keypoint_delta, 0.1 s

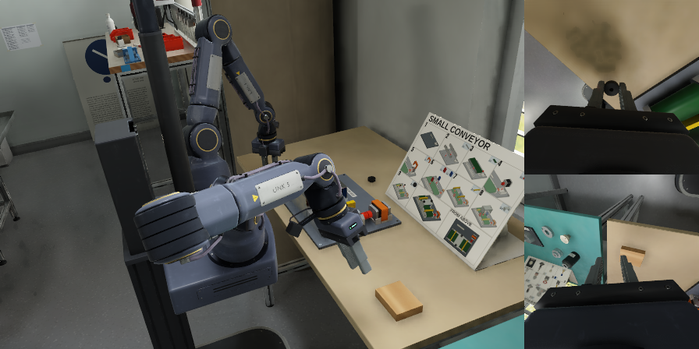R 137 603 690, 37 91 -21, -41 36 84, 32. L -45 734 1392, 1 100 0, 89 -1 -46, 26. Base. Camera 789, -5 47 88, 99 11 0

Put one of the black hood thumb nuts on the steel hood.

R500500500 L512471472476501510525500489 B500500500
